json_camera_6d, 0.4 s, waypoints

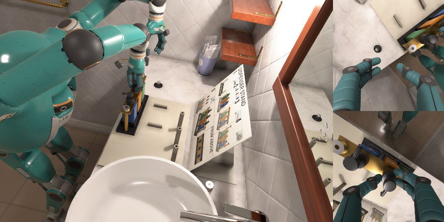R -130 -101 989, -15 71 69, -41 -68 60, 24, tips 0 -22 145, 12 19 147, -12 20 146. L -61 -273 1089, -12 73 67, -77 36 -53, 34, tips 0 26 145, 12 -25 147, -12 -25 146. Base. Camera 773, 12 -73 -68
{"right": {"position": [-0.130, -0.101, 0.989], "rotation": [-0.898, 0.197, -0.394, -0.415, -0.680, 0.605], "gripper": 0.024, "thumb": [0.000, -0.022, 0.145], "index": [0.012, 0.019, 0.147], "middle": [-0.012, 0.020, 0.146]}, "left": {"position": [-0.061, -0.273, 1.089], "rotation": [0.633, 0.574, -0.519, -0.765, 0.364, -0.531], "gripper": 0.034, "thumb": [0.000, 0.026, 0.145], "index": [0.012, -0.025, 0.147], "middle": [-0.012, -0.025, 0.146]}, "base": [0.000, 0.000, 0.000]}

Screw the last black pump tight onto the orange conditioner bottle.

{"right": {"position": [-0.123, -0.130, 0.961], "rotation": [-0.765, 0.361, -0.534, -0.631, -0.584, 0.511], "gripper": 0.032, "thumb": [0.000, -0.025, 0.145], "index": [0.012, 0.025, 0.147], "middle": [-0.012, 0.025, 0.146]}, "left": {"position": [-0.061, -0.273, 1.089], "rotation": [0.634, 0.574, -0.519, -0.765, 0.364, -0.531], "gripper": 0.034, "thumb": [0.000, 0.026, 0.145], "index": [0.012, -0.025, 0.147], "middle": [-0.012, -0.025, 0.146]}, "base": [0.000, 0.000, 0.000]}
